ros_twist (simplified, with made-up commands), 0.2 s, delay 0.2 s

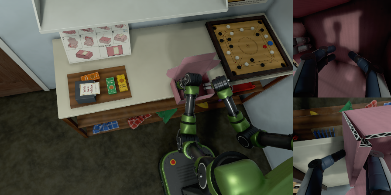R 566 -126 784, 34 9 -94, -1 100 9, 5, tips 0 0 137, 12 22 145, -12 22 146. L 583 33 790, 13 -48 -87, 24 87 -44, 30, tips 0 24 145, 12 -23 146, -12 -23 147. Base. Camera 166 510 1900, 34 -17 -93, -24 -97 9

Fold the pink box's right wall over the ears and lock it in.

right_twist: {linear: {x: 0.001, y: 0.016, z: 0.026}, angular: {x: -0.06, y: 0.00, z: -0.01}}
right_gripper: {position: 0.000}
right_thumb: {thumb_x: 0.000, thumb_y: 0.018, thumb_z: -0.004}
right_index: {index_x: 0.000, index_y: -0.010, index_z: -0.001}
right_middle: {middle_x: 0.000, middle_y: -0.006, middle_z: 0.000}
left_twist: {linear: {x: 0.000, y: -0.002, z: 0.000}, angular: {x: 0.00, y: 0.00, z: 0.00}}
left_gripper: {position: 0.060}
left_thumb: {thumb_x: 0.000, thumb_y: 0.000, thumb_z: 0.000}
left_index: {index_x: 0.000, index_y: 0.000, index_z: 0.000}
left_middle: {middle_x: 0.000, middle_y: 0.000, middle_z: 0.000}
cmd_vel: {linear: {x: 0.000, y: -0.001}, angular: {z: -0.01}}
